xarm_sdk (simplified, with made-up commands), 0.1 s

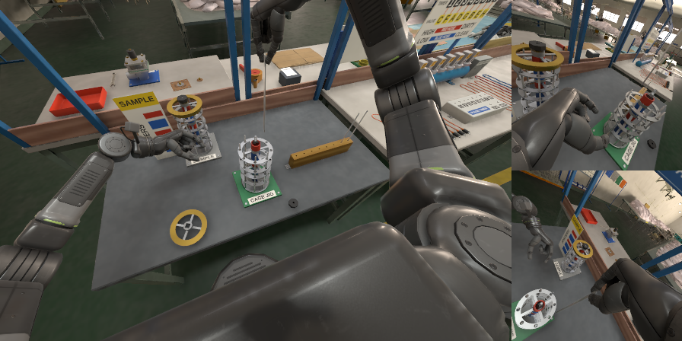R 497 -218 500, 4 3 -100, 81 58 5, 0, tips 15 38 124, 17 54 126, 7 44 67, -10 41 60, -22 40 54. L 499 15 242, -41 -71 -58, -87 50 0, 29, tips 15 -16 125, 15 -76 125, 6 -44 74, -10 -40 66, -21 -39 60. Base. Head -21 54. Camera 66 -26 685, 53 -21 -82, -36 -93 0
right.set_servo_cartesian([497.5, -217.9, 500.2, 177.0, 0.0, 125.4])
right.set_gripper_position(0)
right.move_thumb(15.0, 38.0, 124.3)
right.move_index(16.7, 53.7, 126.1)
right.move_middle(6.5, 43.7, 66.7)
right.move_ring(-9.6, 41.1, 59.6)
right.move_little(-21.6, 40.5, 53.8)
left.set_servo_cartesian([499.1, 14.9, 241.6, 179.8, -54.8, -119.7])
left.set_gripper_position(254)
left.move_thumb(14.9, -16.3, 124.6)
left.move_index(15.3, -76.4, 125.1)
left.move_middle(6.1, -43.7, 74.2)
left.move_ring(-9.6, -40.3, 65.8)
left.move_little(-21.0, -38.9, 59.7)
base.move(0.0, 0.0, 0.0)
head.move(-21.0, 54.4)

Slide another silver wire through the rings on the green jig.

right.set_servo_cartesian([499.2, -200.3, 486.7, 176.9, -0.1, 125.5])
right.move_thumb(15.8, 44.7, 122.8)
right.move_index(17.5, 47.3, 123.2)
right.move_middle(6.5, 43.7, 67.5)
right.move_ring(-9.7, 41.2, 59.5)
right.move_little(-20.9, 40.3, 54.2)
left.set_servo_cartesian([499.1, 14.9, 241.5, 179.8, -54.8, -119.6])
left.move_thumb(14.9, -16.4, 124.6)
left.move_index(15.2, -76.4, 125.1)
left.move_middle(6.1, -43.7, 74.3)
left.move_ring(-9.7, -40.4, 65.1)
left.move_little(-20.8, -38.8, 59.8)
base.move(-0.1, 0.2, 0.0)
